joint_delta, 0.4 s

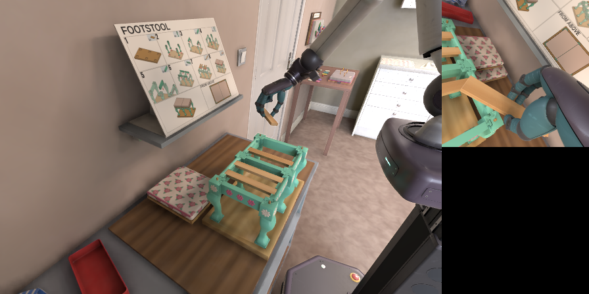R joints 41 35 2 110 -108 -43 56, 484 -169 311, 9 11 -99, 89 44 13, 22, tips 15 29 124, 24 66 125, 6 66 125, -10 43 56, -22 42 51. Torso joints 865. Base. Camera 375 610 659, 30 -78 -55, -93 -36 1

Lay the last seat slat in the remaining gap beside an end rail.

R408456468516324503539485t502507499i500496499m500497499r500500500l501499501
